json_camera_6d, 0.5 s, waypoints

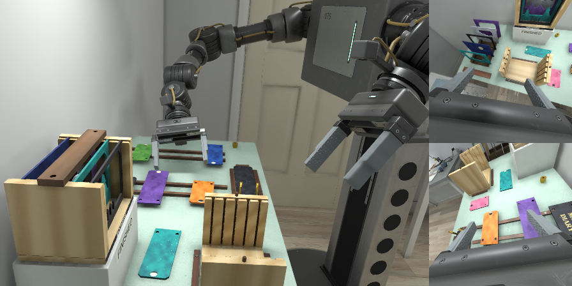R -83 45 848, 11 82 -56, -99 12 -3, 110. L 158 34 459, -66 75 -1, -12 -9 99, 110. Camera 441, 6 -93 -37
{"right": {"position": [-0.083, 0.045, 0.848], "rotation": [-0.043, -0.558, -0.829, -0.993, 0.117, -0.027], "gripper": 0.110}, "left": {"position": [0.158, 0.034, 0.459], "rotation": [-0.742, -0.653, -0.152, -0.124, -0.089, 0.988], "gripper": 0.110}}

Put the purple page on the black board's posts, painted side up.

{"right": {"position": [-0.147, 0.028, 0.862], "rotation": [0.024, -0.466, -0.884, -1.000, -0.026, -0.013], "gripper": 0.110}, "left": {"position": [0.159, 0.034, 0.459], "rotation": [-0.742, -0.653, -0.153, -0.124, -0.090, 0.988], "gripper": 0.110}}
